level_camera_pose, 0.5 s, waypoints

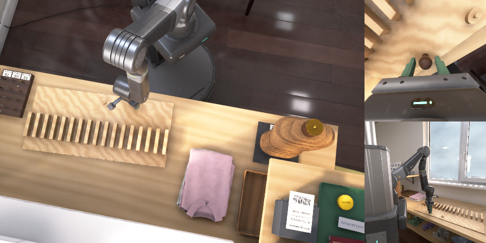R -219 1442 406, 0 100 0, -73 0 69, 50. Base. Camera 1478, 1 98 21, 100 -1 0
R445861351500600500427500569050 B500500500

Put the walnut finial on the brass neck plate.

R445861351500600500427500569010
